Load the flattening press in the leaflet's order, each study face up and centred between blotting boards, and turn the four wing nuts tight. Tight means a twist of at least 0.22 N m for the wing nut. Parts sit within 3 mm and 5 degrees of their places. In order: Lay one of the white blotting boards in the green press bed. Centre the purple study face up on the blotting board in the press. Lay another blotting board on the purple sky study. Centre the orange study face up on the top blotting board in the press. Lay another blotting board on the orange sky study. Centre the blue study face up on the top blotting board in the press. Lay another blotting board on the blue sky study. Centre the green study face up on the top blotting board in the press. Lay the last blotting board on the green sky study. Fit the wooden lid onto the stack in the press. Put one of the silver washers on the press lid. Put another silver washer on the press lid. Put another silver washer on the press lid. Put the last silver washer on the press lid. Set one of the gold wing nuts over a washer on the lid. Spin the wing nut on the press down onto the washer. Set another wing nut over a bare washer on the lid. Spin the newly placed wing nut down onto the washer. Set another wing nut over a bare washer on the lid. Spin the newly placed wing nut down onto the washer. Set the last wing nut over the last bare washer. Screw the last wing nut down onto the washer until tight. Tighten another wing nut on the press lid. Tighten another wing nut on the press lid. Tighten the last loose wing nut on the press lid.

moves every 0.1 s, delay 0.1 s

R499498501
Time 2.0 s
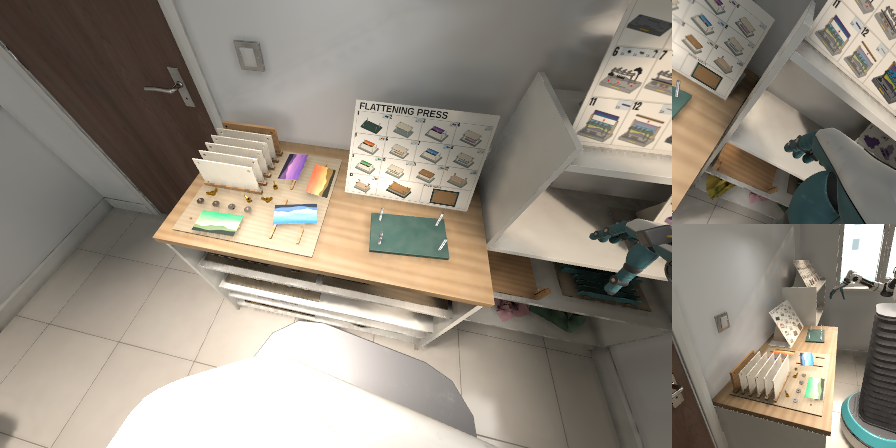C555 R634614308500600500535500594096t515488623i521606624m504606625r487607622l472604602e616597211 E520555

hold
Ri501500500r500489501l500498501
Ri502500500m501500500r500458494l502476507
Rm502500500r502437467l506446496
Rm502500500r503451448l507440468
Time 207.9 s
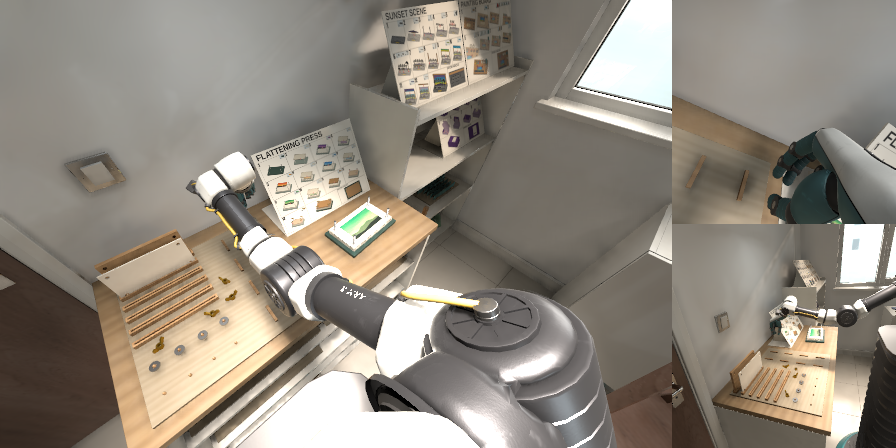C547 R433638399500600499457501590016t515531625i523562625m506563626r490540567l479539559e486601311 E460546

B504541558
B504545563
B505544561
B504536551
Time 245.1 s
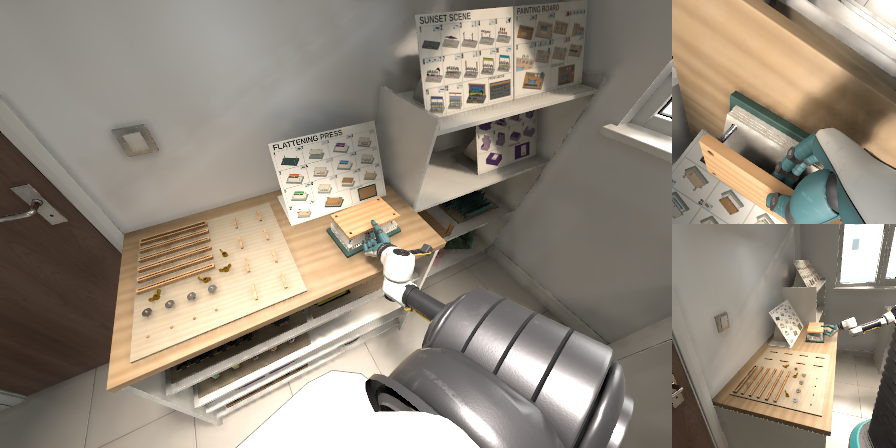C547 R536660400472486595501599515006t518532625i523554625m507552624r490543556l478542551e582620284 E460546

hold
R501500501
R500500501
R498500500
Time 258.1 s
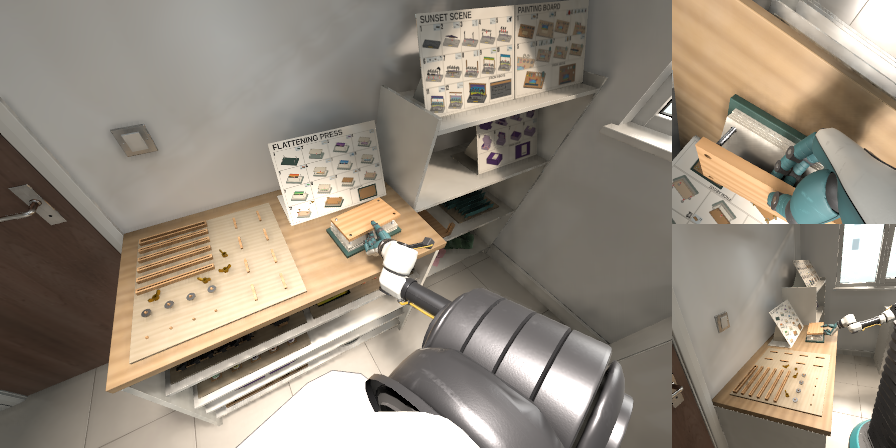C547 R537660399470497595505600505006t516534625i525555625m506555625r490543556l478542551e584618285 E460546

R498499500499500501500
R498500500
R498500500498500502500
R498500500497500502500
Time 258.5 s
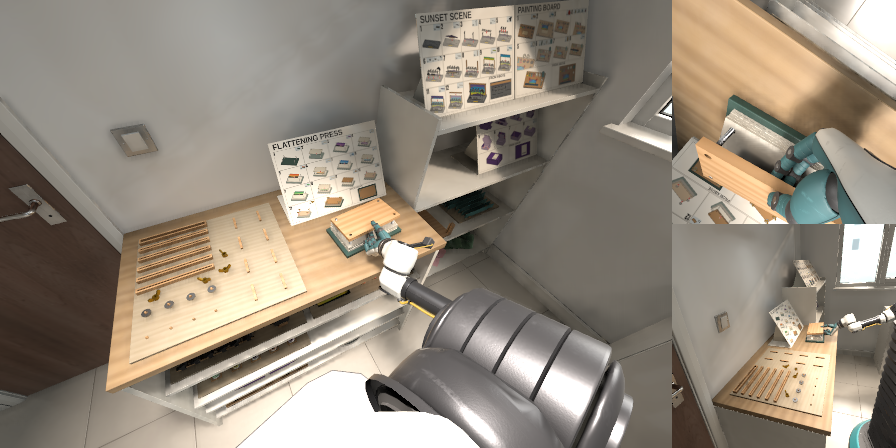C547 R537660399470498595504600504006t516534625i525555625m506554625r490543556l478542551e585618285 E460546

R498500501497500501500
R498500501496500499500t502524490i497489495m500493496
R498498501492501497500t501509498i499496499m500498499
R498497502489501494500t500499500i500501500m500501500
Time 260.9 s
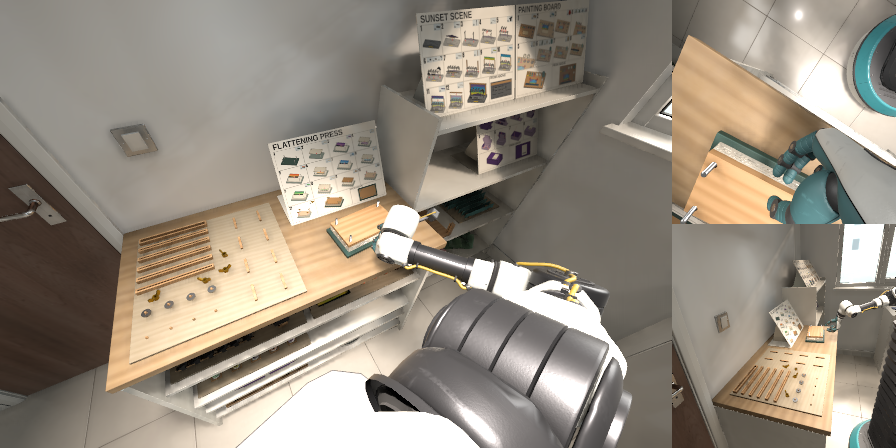C547 R542657390476546586524588459020t515529624i524564625m506565626r490540566l479539559e595599300 E460546

R479496489496506504500t500491500i500509500m500508499
R463495481493510508500m500507500
R449494477490514510500
R439494475487516512500
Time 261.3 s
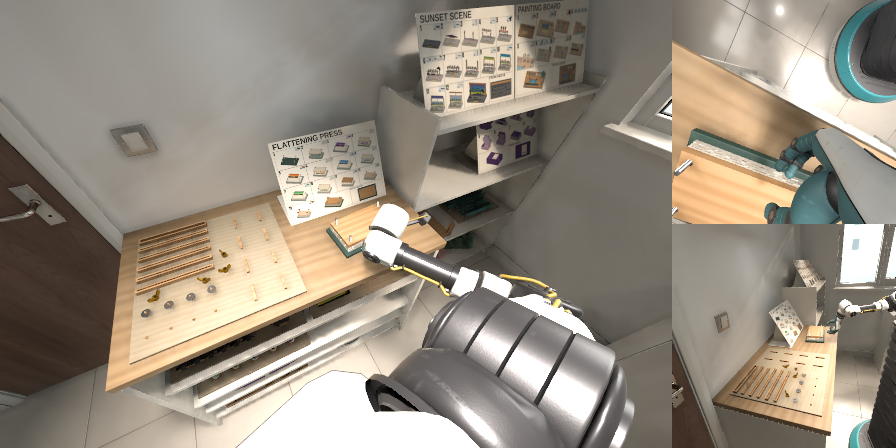C547 R534656386480549585515587453035t515522624i524572625m506572625r490540566l479539559e589608298 E460546

R434494477484516513500
R432496480482516513500
R431498482481517512500
R431501484480517510500
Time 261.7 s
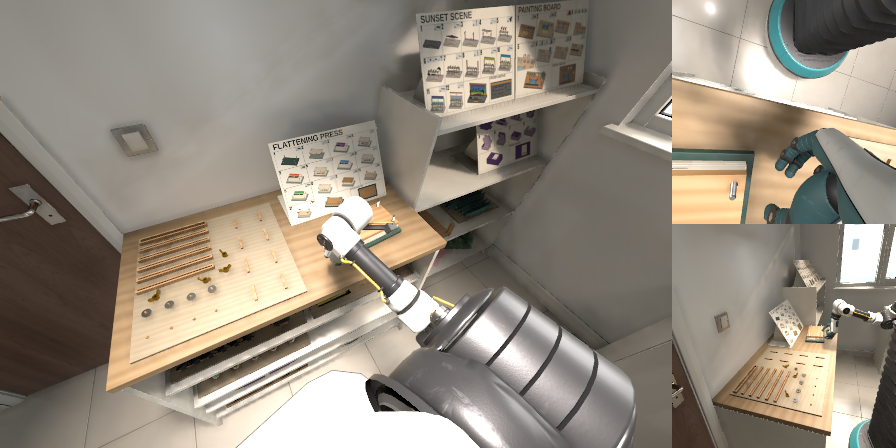C547 R506655375489566575484573434037t515521624i524573625m506573625r490540566l479539559e559628295 E460546

R431502484479517508500
R432503484479517506500
R432503485479517505500
R432502485479517504500
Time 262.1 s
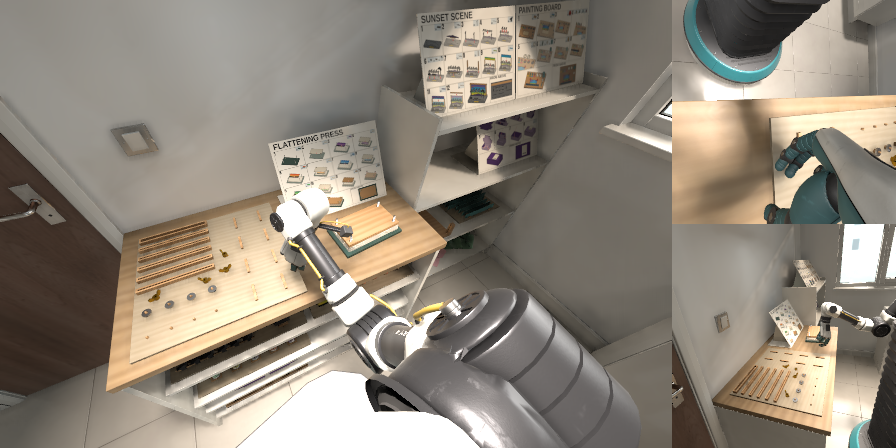C547 R479657368497584554460549423037t515521624i524573625m506573625r490540566l479539559e525630297 E460546

R432501485480517503500
R433502484482517503500
R432502485483517503500
R432504485484517504500
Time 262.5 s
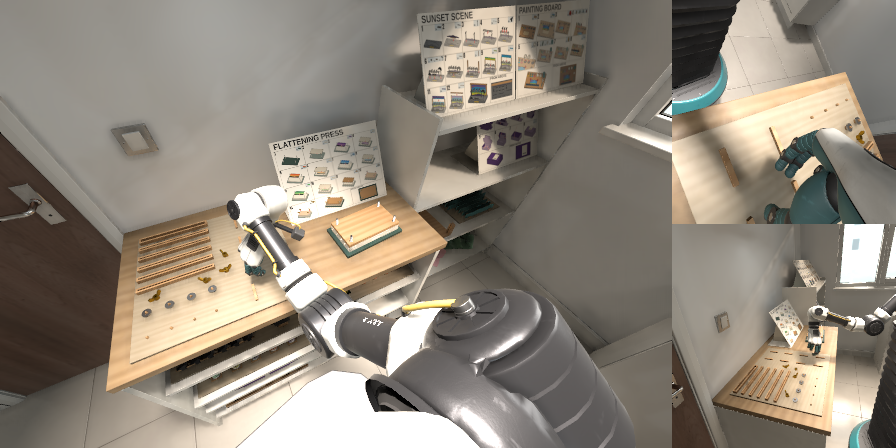C547 R451659361504596529439525425037t515521624i524573625m506573625r490540566l479539559e503620301 E460546

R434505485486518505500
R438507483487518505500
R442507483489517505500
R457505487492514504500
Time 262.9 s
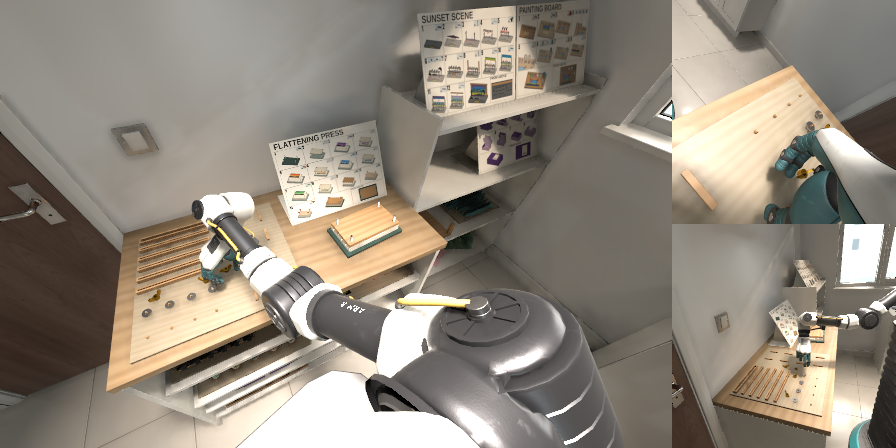C547 R427662355504600509423509437037t515521624i524573625m506573625r490540566l479539559e488607305 E460546

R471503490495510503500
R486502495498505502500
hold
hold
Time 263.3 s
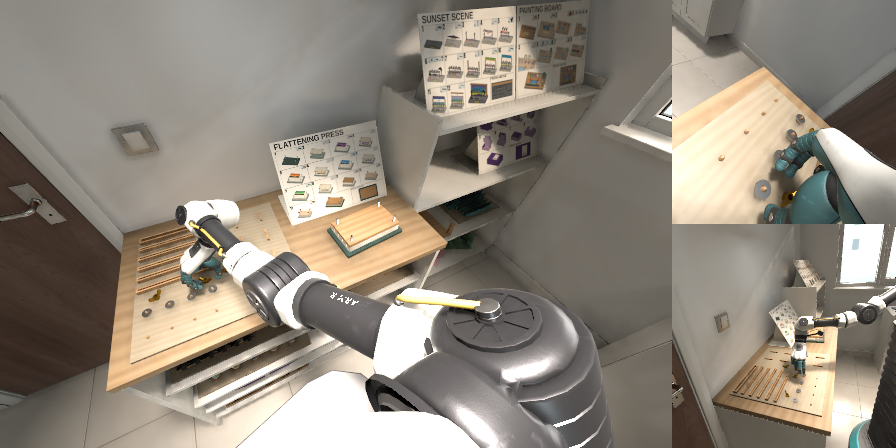C547 R414664351501600500415501448037t515521624i524573625m506573625r490540566l479539559e482599307 E460546

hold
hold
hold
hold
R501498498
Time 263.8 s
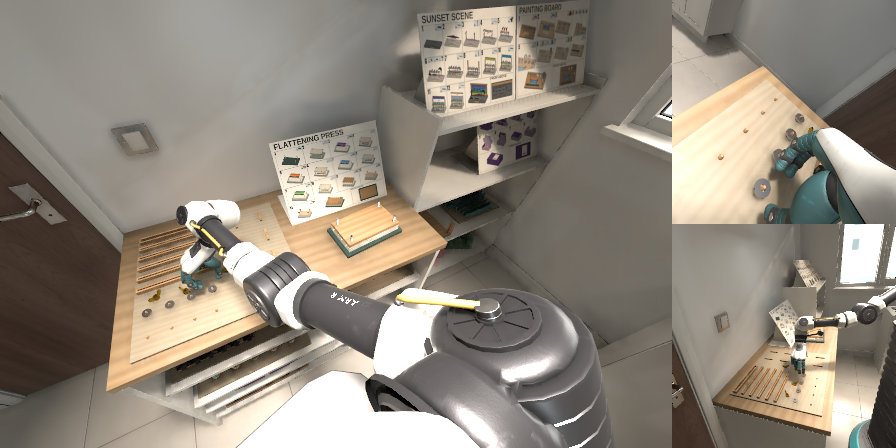C547 R414664351501600500414500448037t515521624i524573625m506573625r490540566l479539559e482599307 E460546

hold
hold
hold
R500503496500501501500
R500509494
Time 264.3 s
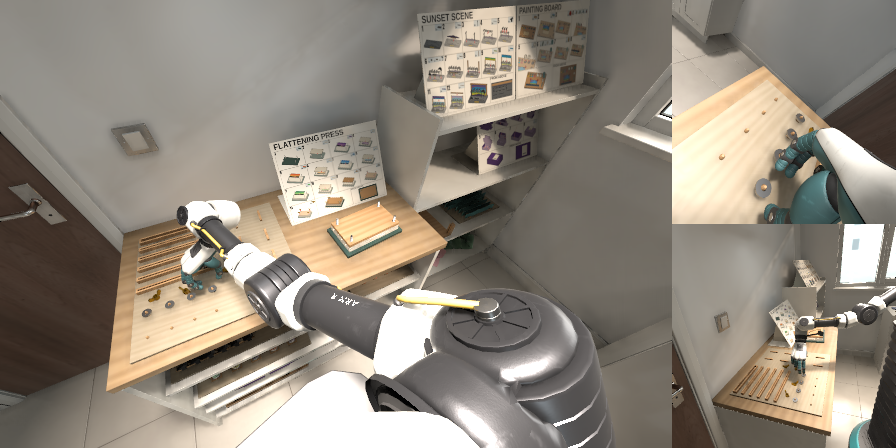C547 R414664351501600500414501448037t515521624i524573625m506573625r490540566l479539559e482600307 E460546

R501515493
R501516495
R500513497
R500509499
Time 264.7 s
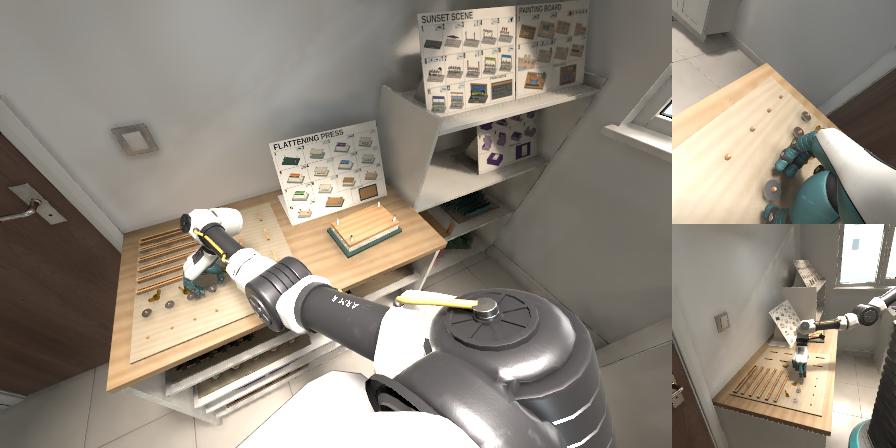C547 R414670349500600500414500449037t515521624i524573625m506573625r490540566l479539559e482601306 E460546

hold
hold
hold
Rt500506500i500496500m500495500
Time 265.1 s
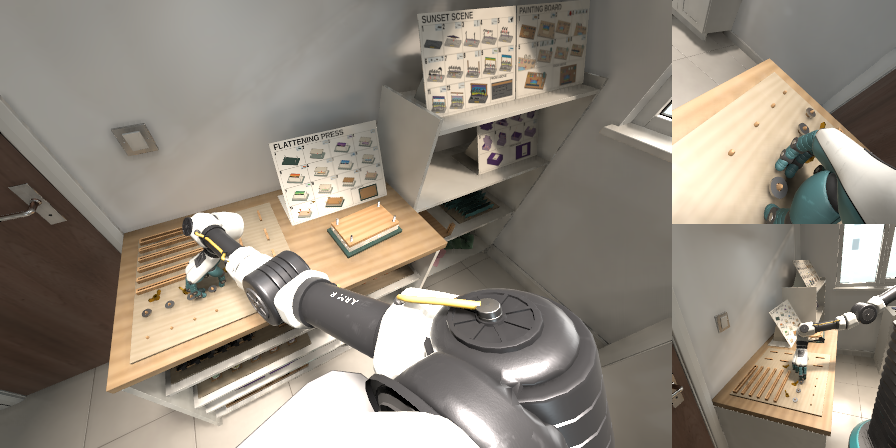C547 R414673349500600500414500449037t515521624i524573625m506573625r490540566l479539559e482599307 E460546

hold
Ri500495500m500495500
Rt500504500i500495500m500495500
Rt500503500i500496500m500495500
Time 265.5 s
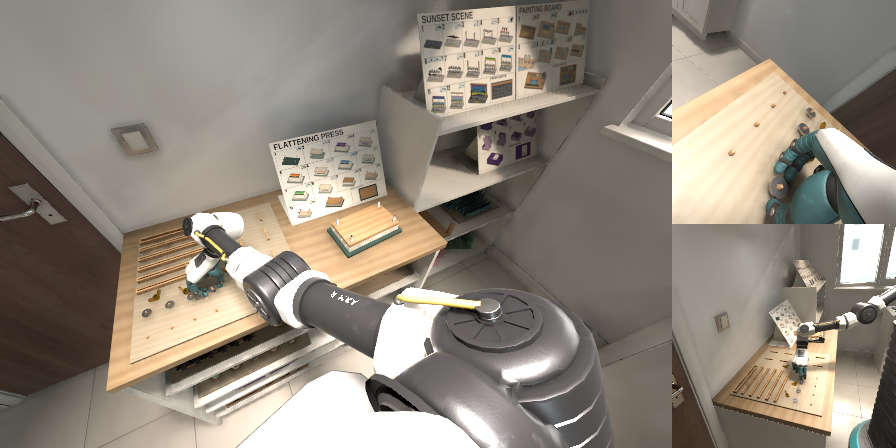C547 R414673349500600500414500449026t515526624i524568625m506567625r490540566l479539559e482599307 E460546

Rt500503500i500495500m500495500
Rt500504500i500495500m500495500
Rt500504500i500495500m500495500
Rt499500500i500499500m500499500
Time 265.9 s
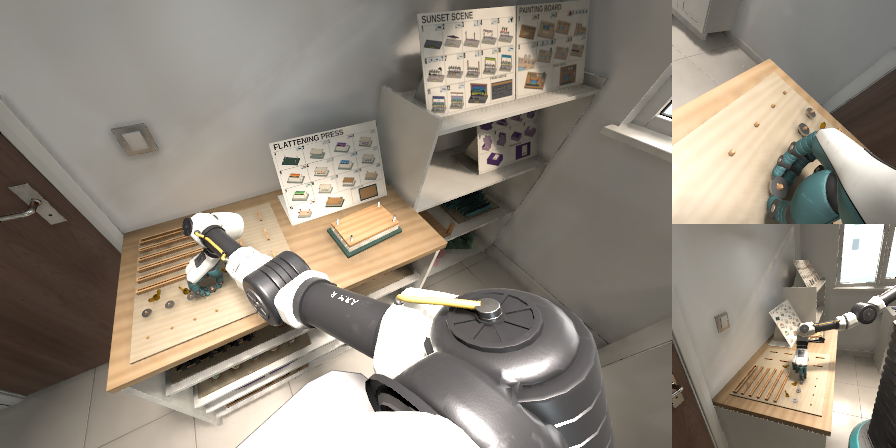C547 R414673349500600500414500449019t515529624i524563625m506562626r490540566l479539559e482599307 E460546

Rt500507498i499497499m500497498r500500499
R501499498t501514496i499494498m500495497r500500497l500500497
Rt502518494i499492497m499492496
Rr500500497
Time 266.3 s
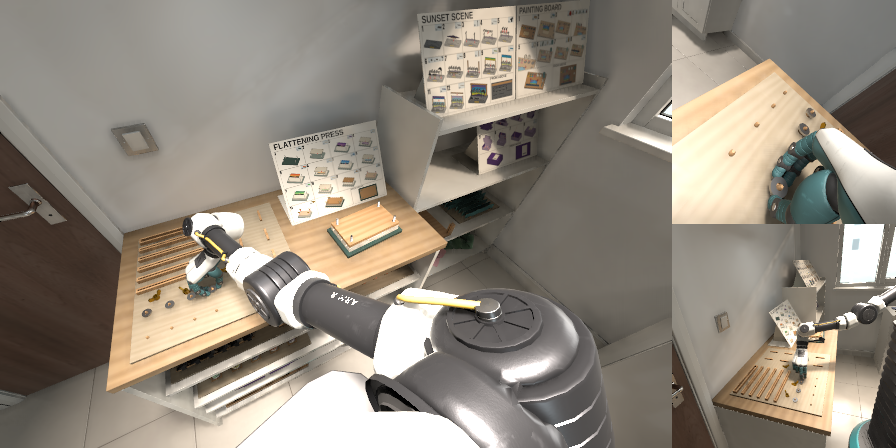C547 R414673349500600500414500449016t515530624i524562625m506560625r490540564l479540558e482599307 E460546

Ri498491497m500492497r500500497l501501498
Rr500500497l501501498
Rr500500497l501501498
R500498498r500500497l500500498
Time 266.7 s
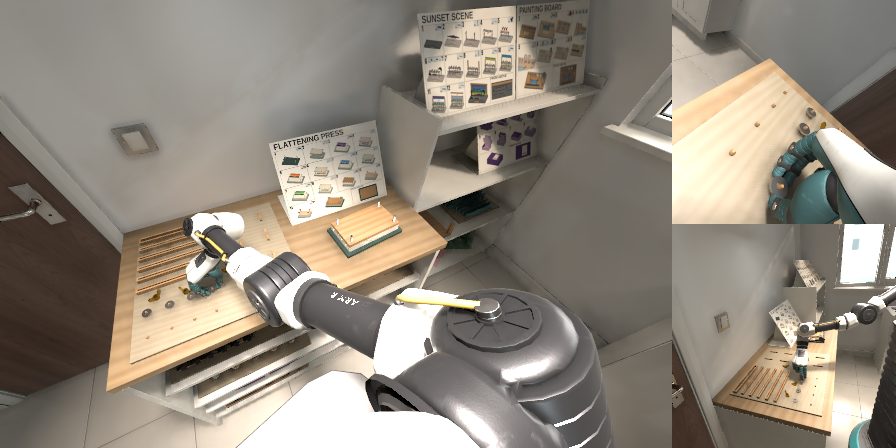C547 R414673349500600500414500449015t515531624i523562625m507560625r490540561l479540555e482599307 E460546

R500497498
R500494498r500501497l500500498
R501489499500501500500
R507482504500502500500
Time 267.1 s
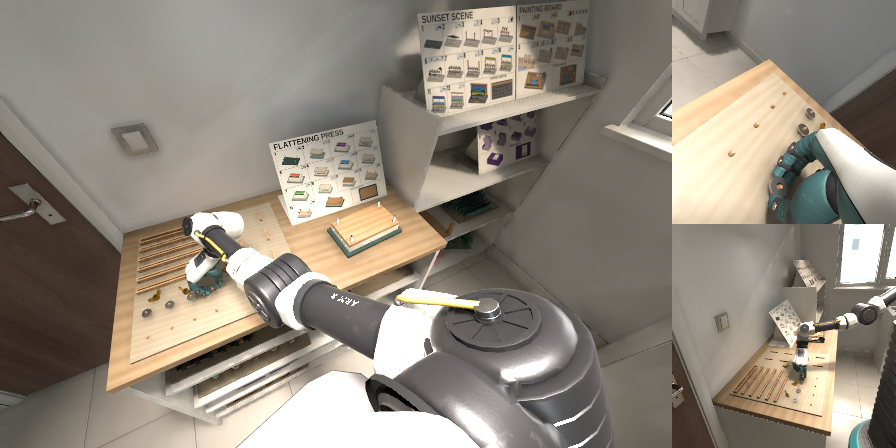C547 R414672349500600500414500449015t515531624i523562625m507560625r490541558l479541552e482600307 E460546

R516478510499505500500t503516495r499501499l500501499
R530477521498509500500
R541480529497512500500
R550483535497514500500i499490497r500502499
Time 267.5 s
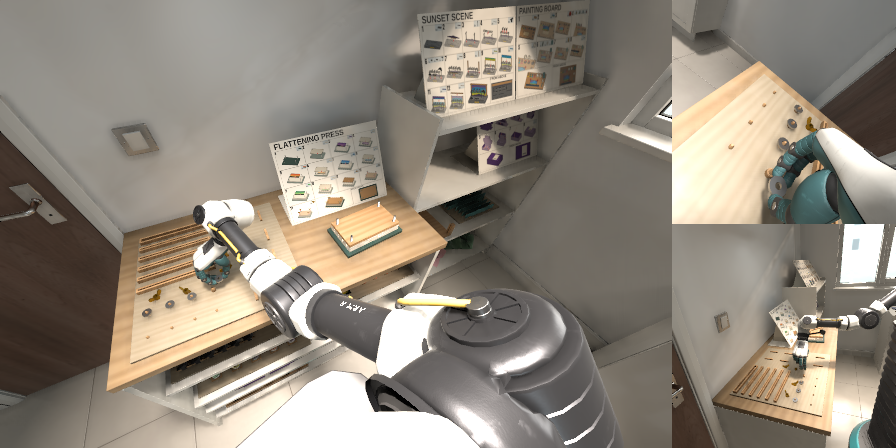C547 R423664355499600498410499457014t515531624i523562625m507559625r490542556l478542551e488607306 E460546

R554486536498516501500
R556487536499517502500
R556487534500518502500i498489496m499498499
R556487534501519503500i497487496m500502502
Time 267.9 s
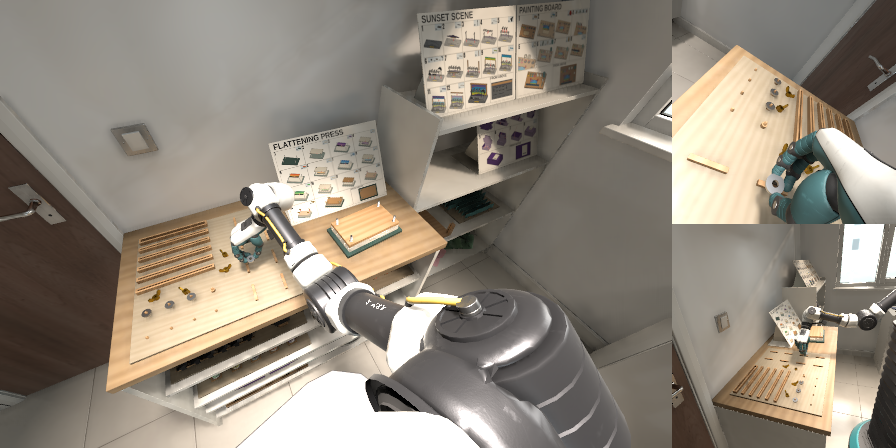C547 R444658370497600496402496479010t515533623i525563626m506554622r490543556l478542551e505615310 E460546

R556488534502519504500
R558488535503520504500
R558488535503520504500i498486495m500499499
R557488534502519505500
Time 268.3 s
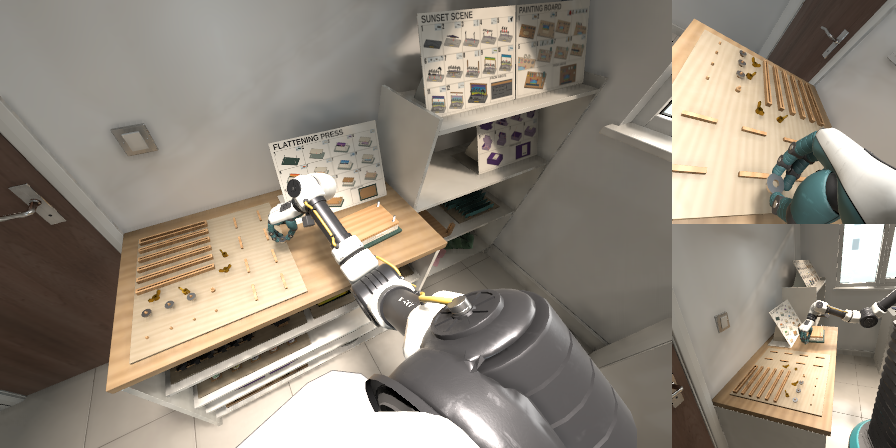C547 R465654383492600500400492503011t514534623i524564626m506556624r490543556l478542551e528619315 E460546

R556489533501518505500t503508498i498488496m500502500
R558489533501518504500
R558490533501519503500t504509498m500502501
R557492533501519503500i498490497
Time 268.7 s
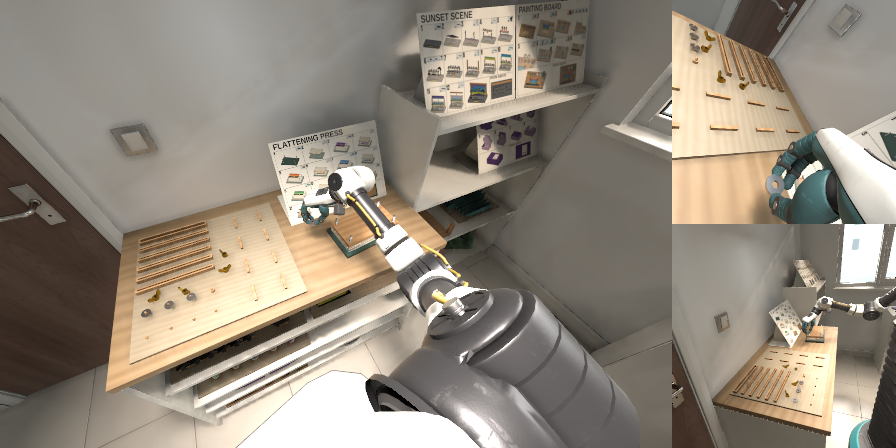C547 R491650399486599506406485532013t514532624i524563626m506557624r490543556l478542551e550615318 E460546

R557494533501519503500
R557496533502519503500t503506499i498492498m500501501
R557499534503520504500
R557503534503521504500m500498499
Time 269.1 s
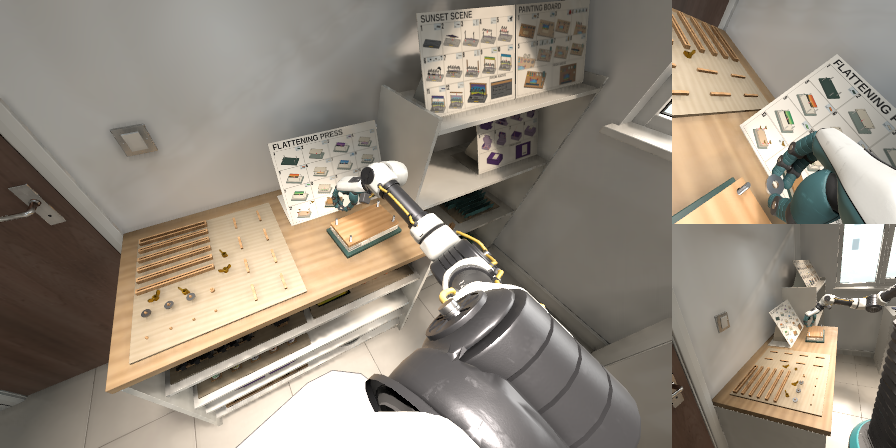C547 R514648414484598512419480556014t515531624i524563626m506558625r490543556l478542551e566607320 E460546

R557505532503522504500i499493498
R555507529504521503500t502510497i499492497m500497498
R551509525505520502500t502512497i499491497
R538507518504516502500t502513496i498490497m500498499
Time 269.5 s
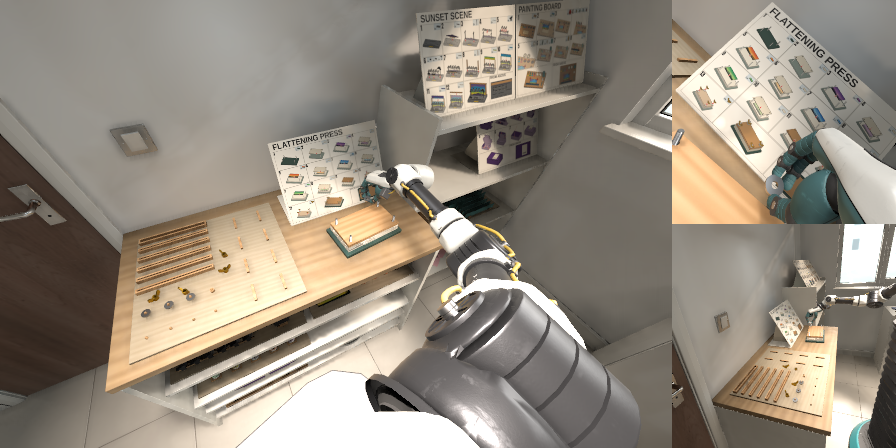C547 R537651427483596521441473576013t516531624i524563626m506556624r490543556l478542551e573601321 E460546

R526505511503511501500t502514495i498489496m500498499
R512501504502505500500t503516495i498488496m500497499
Rt502510497i498490497m500500501
R499498498m500501501
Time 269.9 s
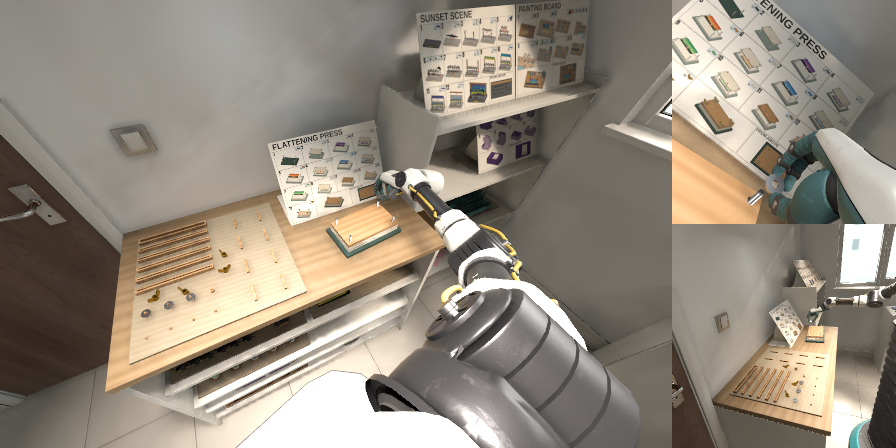C547 R547653432484595526452469582011t515533624i524563626m506554623r490543556l478542551e573601321 E460546

Rm500501500
hold
R497498497 B500498500
R496498495 B500496500
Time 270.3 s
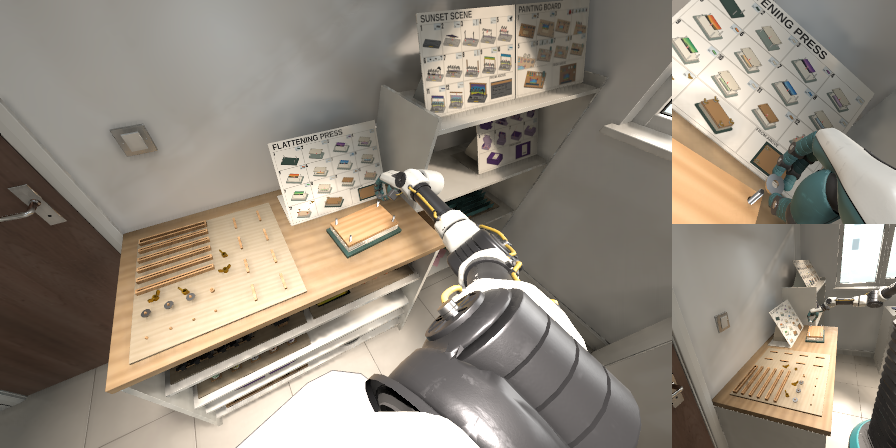C547 R547653432484595527452469582012t515532624i524563626m506555623r490543556l478542551e573601321 E460546

R494498494 B499493501
R494499493500501500500 B499490501
R492498491 B499487502
R491499490 B499486502
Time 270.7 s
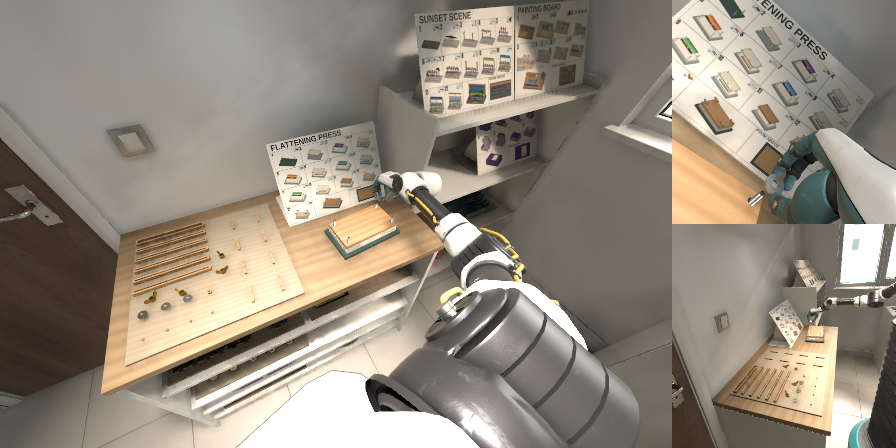C547 R545653431485595527452469582012t515532624i524563626m506555623r490543556l478542551e575602320 E460546

R489498490 B499485502
R488498489 B499485501
R489497489 B499486501
R490498490 B499487501
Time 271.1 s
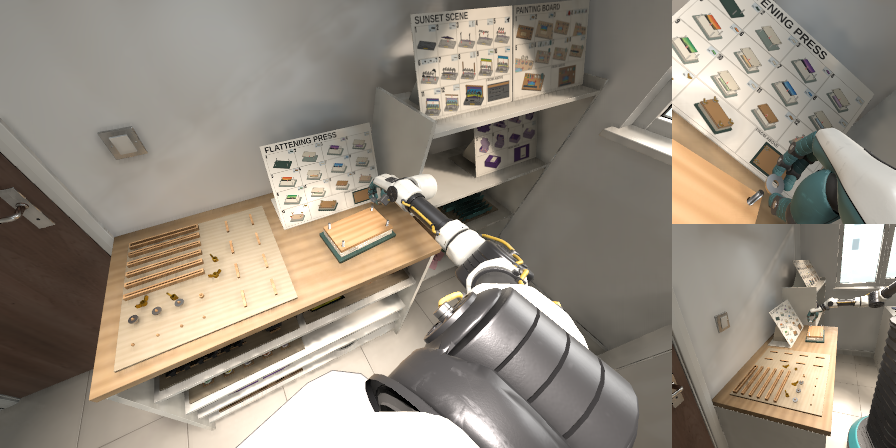C547 R541653427485595527452469582012t515532624i524563626m506555623r490543556l478542551e576603316 E460546

R491498491 B499488501
R493498493 B499491501
R496498494 B499494501
hold
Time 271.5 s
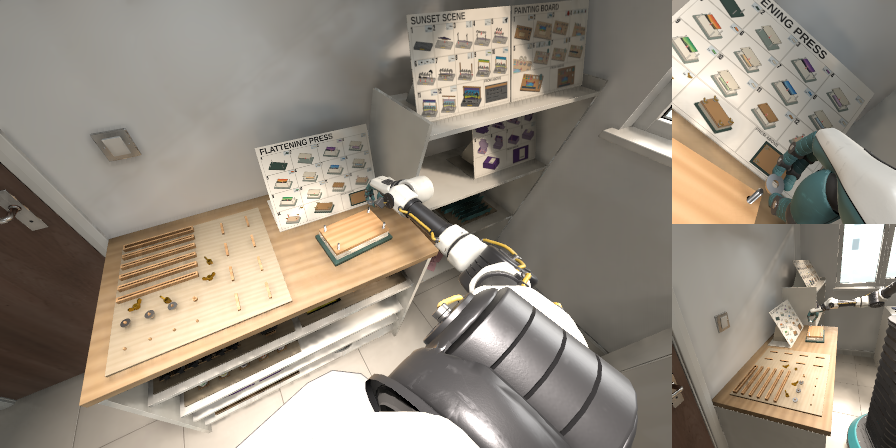C547 R538653424485595527452469582012t515532624i524563626m506555623r490543556l478542551e577605314 E460546

R497497497
hold
hold
hold
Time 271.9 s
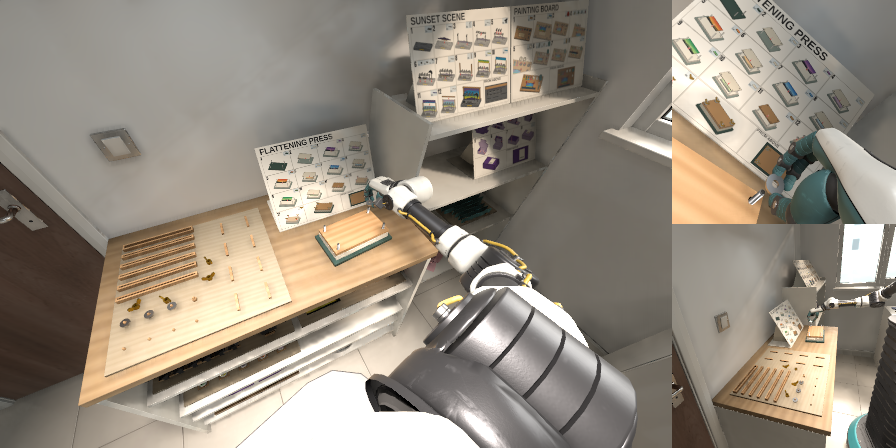C547 R537653423485595527452469582012t515532624i524563626m506555623r490543556l478542551e578605314 E460546

R500502497500499504500t503509498i498489496m500501501
R500506495500498507500
R501508495501499506500
R500507496501499504500
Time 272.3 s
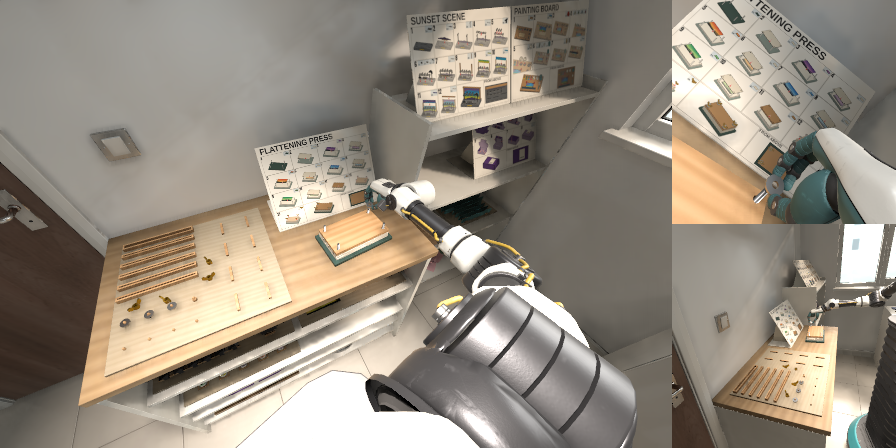C547 R537655423480594527453467582013t515531624i523563625m506556624r490543556l478542551e579604314 E460546

R498505498
R498502500499500501500
R497500500497500499500
R498498501494500497500
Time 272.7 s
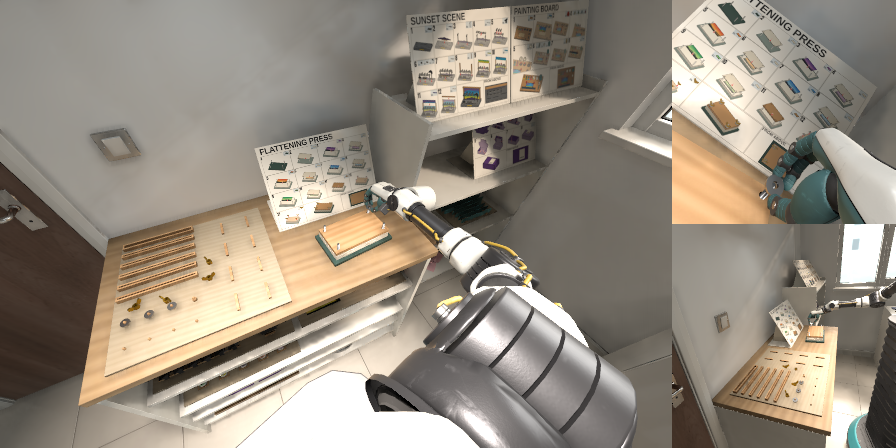C547 R537658423476593526453465581013t516531624i523562625m506556624r490543556l478542551e578605314 E460546

R498499501491500494500
R498499501489500493500
R498500501488500492500t501507498i499494498m500502500
R498501501488500493500i499493498
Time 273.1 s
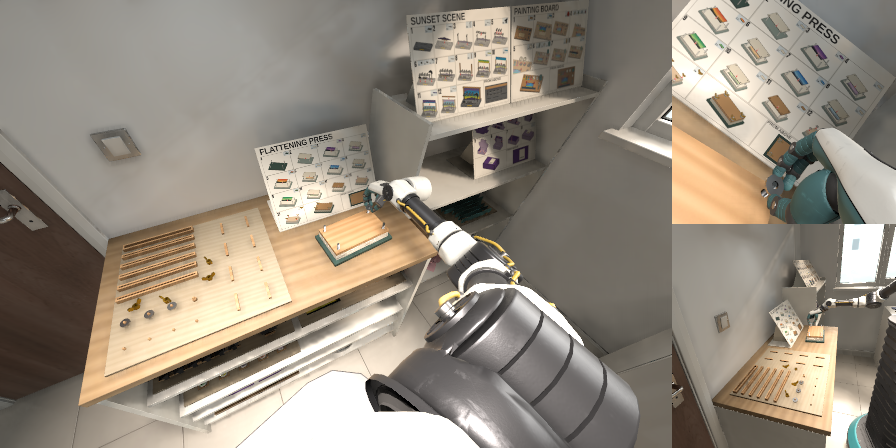C547 R537658423482597516451477584013t516531624i523562625m506556624r490543556l478542551e573605317 E460546

R499501500490500494500
R499500499493500495500t501506498i499493498m500499499
R499498499496500497500r500499501
Rm500499500
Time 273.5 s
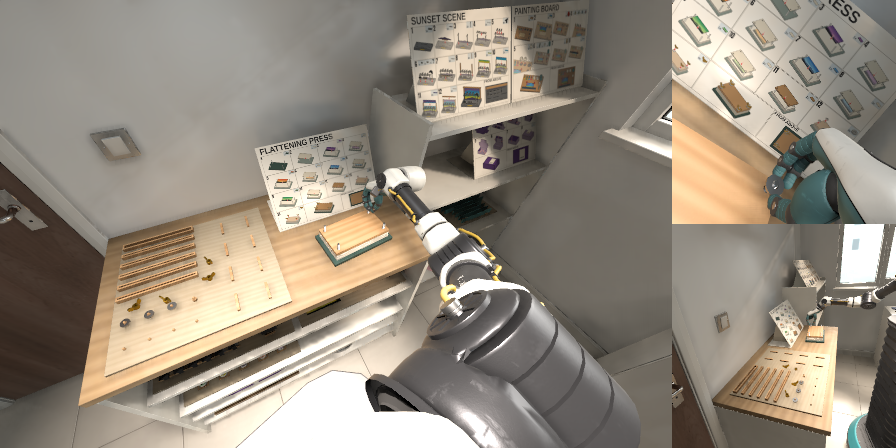C547 R537660423491600501450495586014t515531624i523563625m506557624r490543556l478542551e565605322 E460546

hold
hold
R500498498
hold
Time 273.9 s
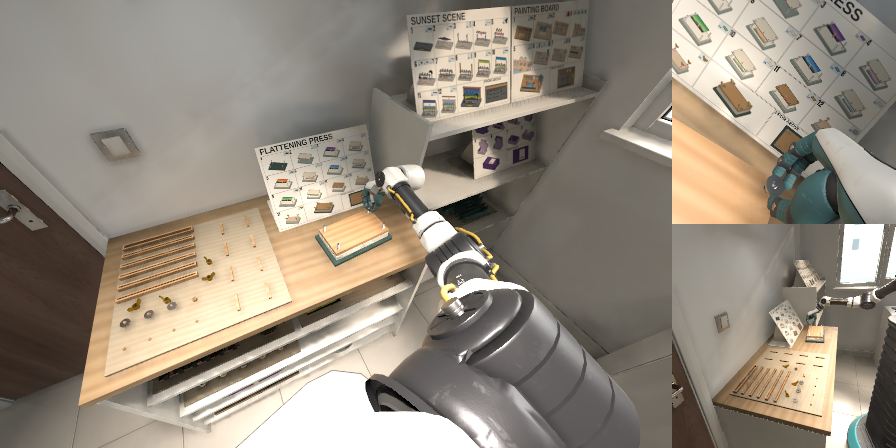C547 R537659423491600500450495587014t515531624i523563625m506557624r490542557l478542551e564605323 E460546

hold
hold
hold
R500500498
R500502498
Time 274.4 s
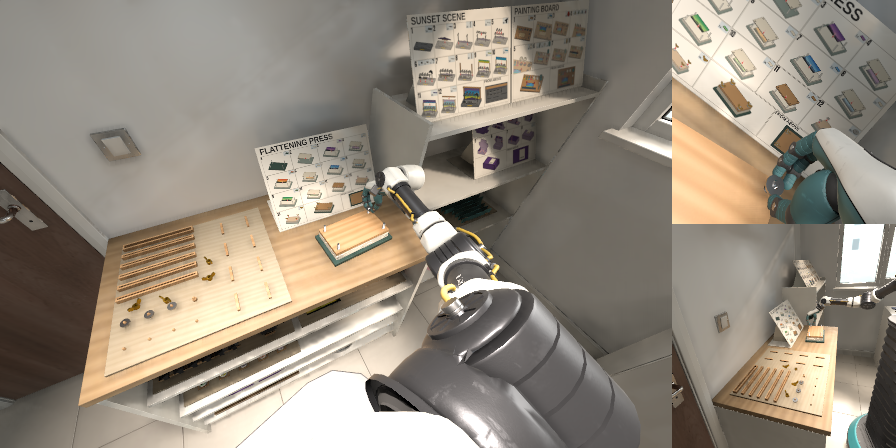C547 R537659423491600500450495587014t515531624i523563625m506557624r490542557l478542551e564605323 E460546

R499504498
R499503498t501505499i500495499
R500501498t500502500i500498500
R500499498t500499500i500501500m500501500
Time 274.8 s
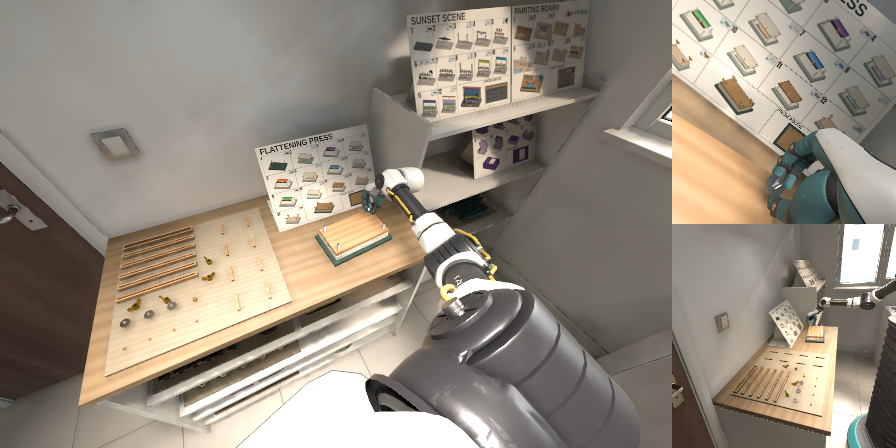C547 R537662423491600500450495587014t515531624i524563626m506557624r490542557l478542551e563605323 E460546

Rt500497500i499503500m500504500
Rt500495500i499505500m500506500
Rt500493500i500506500m500510501r500499502l500500503
Rt500496500i500504500m500508501r500498507l500499503
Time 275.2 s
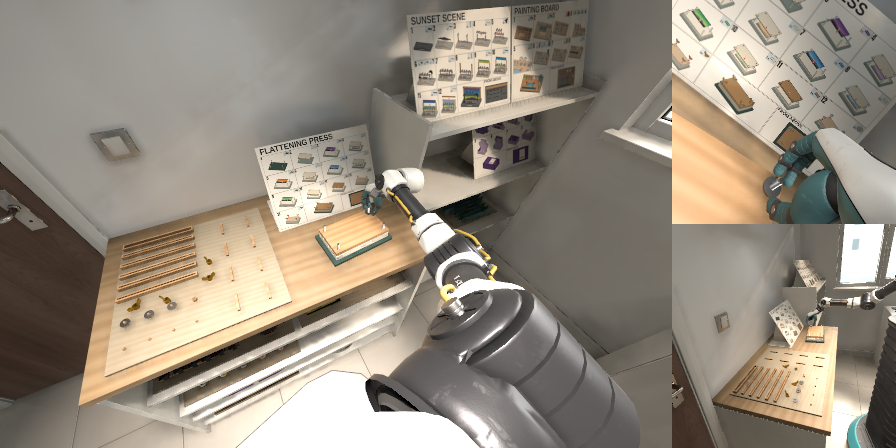C547 R537662423491600500450495587023t515526624i523567626m506562624r490542557l478542551e563606323 E460546

Rm500506501l501498506
R500496499r500499503l500499503
R500488498r500500502l500500503
R499479498r500500502l500500502
